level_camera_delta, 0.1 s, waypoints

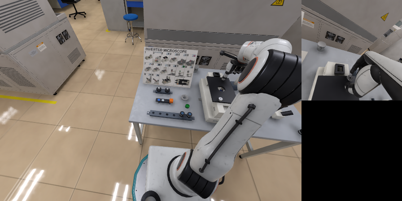R 546 544 628, 0 100 0, 60 0 80, 23, tips 21 36 177, 22 97 178, 9 62 106, -14 57 94, -30 55 85. Base. Camera 1435, 0 80 60, 100 0 0

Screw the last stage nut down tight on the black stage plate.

R500500500500501499496t500505500i499499501m500500500r500500500l501500500 B500499500
